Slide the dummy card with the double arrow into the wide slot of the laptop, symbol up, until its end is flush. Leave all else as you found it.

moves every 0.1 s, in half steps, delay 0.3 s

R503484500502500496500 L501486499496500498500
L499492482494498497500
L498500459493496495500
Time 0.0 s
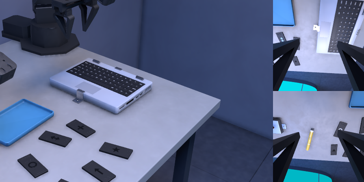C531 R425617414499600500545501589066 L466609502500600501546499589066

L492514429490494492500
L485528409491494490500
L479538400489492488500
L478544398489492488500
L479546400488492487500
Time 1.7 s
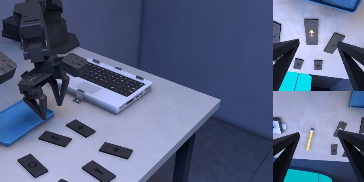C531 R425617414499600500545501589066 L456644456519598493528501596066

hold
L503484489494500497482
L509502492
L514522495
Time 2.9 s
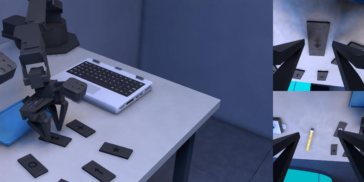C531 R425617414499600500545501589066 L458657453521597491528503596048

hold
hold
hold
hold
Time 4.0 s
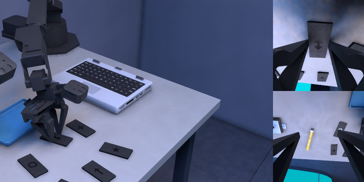C531 R425617414499600500545501589066 L459657453522597490528503596033

L556406514486596494500
L561422520489604494500
L563436524489606494500
L561444528490606495500
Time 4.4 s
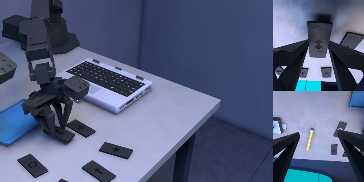C531 R425617414499600500545501589066 L463650456518597483562502579033

L560444527490606495500
L558446528490606495500
L559462530492606497500
L558478531496606498500
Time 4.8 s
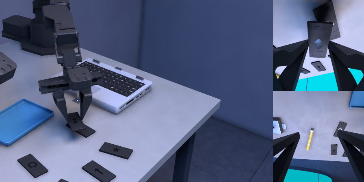C531 R425617414499600500545501589066 L473647461506597475597500524033

L559480530496606498500
L559488530497606497500
L559486533497606497500
L562480533494608497500
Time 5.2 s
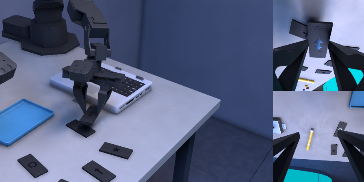C531 R425617414499600500545501589066 L481646466493597475594499467033

L563482534497608497500
L565484536499608496500
L563488537499608496500
L565488536497608494500
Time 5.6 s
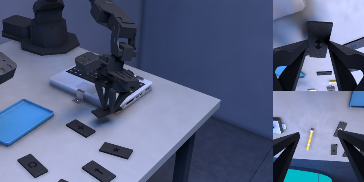C531 R425617414499600500545501589066 L490646472480597484555497416033

L566490537497608494500
L569492537499602493500
L569500540499576493500
L567506539499546496500
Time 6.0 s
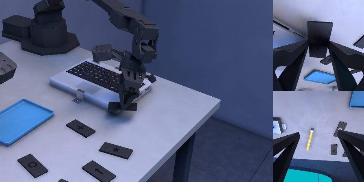C531 R425617414499600500545501589066 L500647479476597499492497400033

L556518533
L544526528
L526522517499500499500
L512518508
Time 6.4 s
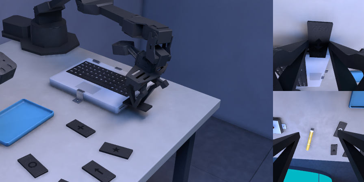C531 R425617414499600500545501589066 L511651486479597509450497413033

hold
hold
hold
hold
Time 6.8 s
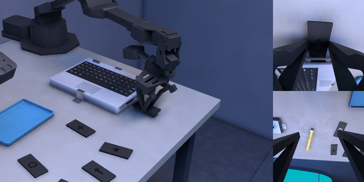C531 R425617414499600500545501589066 L514655488479597509450497413033

L497488497505500493500
L493482495508500490500
L489470494506500489500
L488460492499502490500
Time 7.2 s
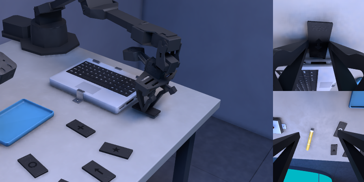C531 R425617414499600500545501589066 L514655489479597510450498413033

L492456497
L500448497
L504448496
hold
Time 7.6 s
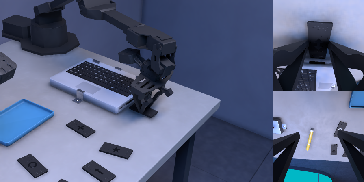C531 R425617414499600500545501589066 L512656489482597515450504413033

hold
hold
L503452494493498493500
L500450497492496494500
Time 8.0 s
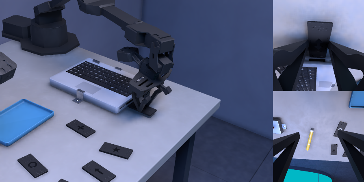C531 R425617414499600500545501589066 L511655489482597514450504413033

L497450497
L496452496
hold
L499456493
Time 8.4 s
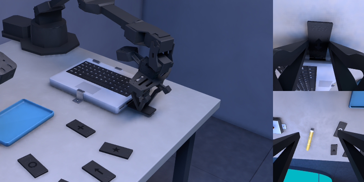C531 R425617414499600500545501589066 L511655490482597514451504413033

hold
L497456494
L494456497
L492458497
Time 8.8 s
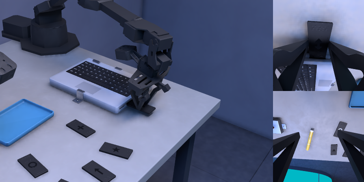C531 R425617414499600500545501589066 L511654490482598513452503413033

L490458498
hold
hold
hold
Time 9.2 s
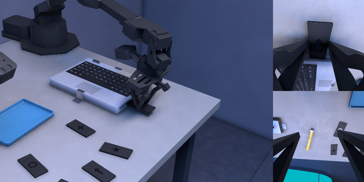C531 R425617414499600500545501589066 L511654490483598512452503412033

L502472493
L512480489
L519486485499498501500
L520492487500498506500
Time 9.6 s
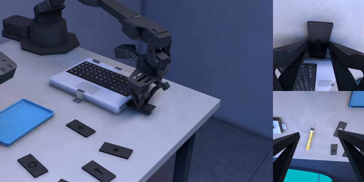C531 R425617414499600500545501589066 L510653490484598512452502412033

L515478492498498504500
L506464497494498500500
L500460497
L496462496493500495500
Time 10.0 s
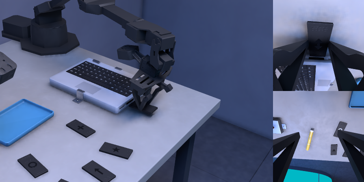C531 R425617414499600500545501589066 L512653489480597513452502412033

hold
hold
hold
hold
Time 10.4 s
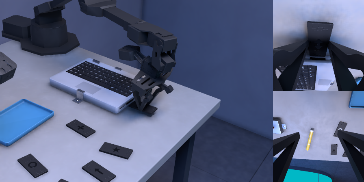C531 R425617414499600500545501589066 L512654490479597514452502412033

L501454489
L499452490
L498452491
L498452491
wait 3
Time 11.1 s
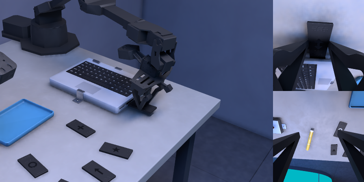C531 R425617414499600500545501589066 L511654490479597514452502412033

L500456492
L499456493
hold
L498454491
L498456491
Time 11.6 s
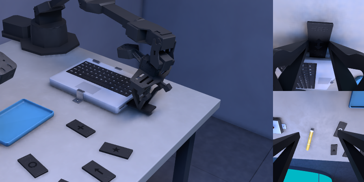C531 R425617414499600500545501589066 L511653490480597514452502412033

L498456491
L496458493
L496460493
L496462493
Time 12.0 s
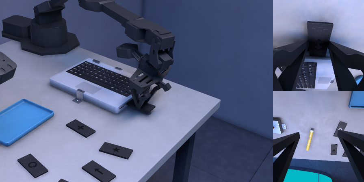C531 R425617414499600500545501589066 L510653490480597514452502412033

L496462493
L496464493
hold
hold
